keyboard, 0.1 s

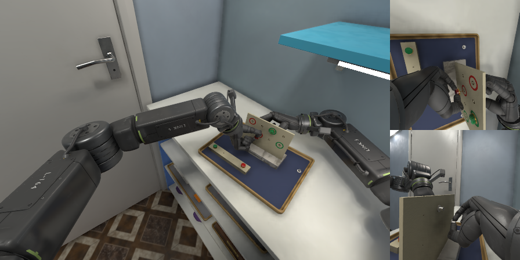R 215 379 420, -78 58 -23, -56 -50 66, 0, tips 13 29 90, 16 46 92, 6 36 57, -8 34 51, -18 34 46. L 198 379 389, 96 28 -2, 27 -92 -27, 4, tips 14 -26 91, 15 -48 92, 5 -37 57, -8 -34 51, -18 -34 46. Base. Camera 449, 0 66 75, 100 0 0

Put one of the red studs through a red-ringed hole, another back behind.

L> d2 w1 x4
